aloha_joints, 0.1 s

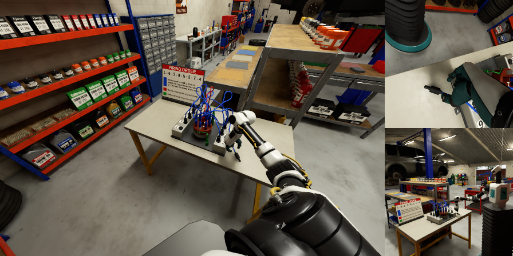R joints 15 48 81 61 -96 -76, 379 -521 87, -13 -36 -92, 28 88 -39, 21, tips 15 22 124, 15 72 125, 6 44 74, -10 40 66, -22 39 60. Torso joints 435. Base. Head -30 42. Camera 64 -48 725, 64 -37 -67, -50 -87 0
[0.253, 0.836, 1.420, 1.057, -1.673, -1.335, 0.22, 0.015, 0.022, 0.124, 0.015, 0.072, 0.125, 0.006, 0.044, 0.074, -0.010, 0.040, 0.066, -0.022, 0.039, 0.060, 0.435, 0.000, 0.000, 0.000, -0.523, 0.735]

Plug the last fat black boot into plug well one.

[0.273, 0.826, 1.384, 1.052, -1.683, -1.361, 0.22, 0.015, 0.022, 0.124, 0.015, 0.072, 0.125, 0.007, 0.044, 0.074, -0.010, 0.040, 0.065, -0.021, 0.039, 0.059, 0.435, 0.000, 0.000, -0.001, -0.522, 0.735]
